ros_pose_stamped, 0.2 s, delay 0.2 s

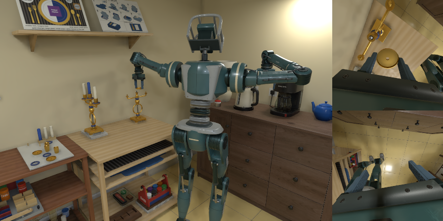R 299 -335 409, 0 0 -100, 0 -100 0, 110. L 283 687 329, 0 -1 -100, -4 -100 1, 57. Base. Camera -1336 -469 696, 84 46 -28, 48 -88 -2
right_pose: {position: {x: 0.2994, y: -0.3348, z: 0.4093}, orientation: {x: -1.000, y: 0.000, z: 0.000, w: 0.002}}
right_gripper: {position: 0.1100}
left_pose: {position: {x: 0.2828, y: 0.6873, z: 0.3292}, orientation: {x: 1.000, y: -0.019, z: -0.001, w: 0.005}}
left_gripper: {position: 0.0574}
base: {forward: 0.0000, left: 0.0000, turn_left: 0.000}

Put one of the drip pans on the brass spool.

right_pose: {position: {x: 0.2995, y: -0.3351, z: 0.4092}, orientation: {x: -1.000, y: 0.000, z: 0.000, w: 0.002}}
left_pose: {position: {x: 0.2978, y: 0.7360, z: 0.3278}, orientation: {x: 1.000, y: -0.014, z: -0.002, w: 0.000}}
left_gripper: {position: 0.0460}
base: {forward: -0.0001, left: 0.0001, turn_left: 0.000}
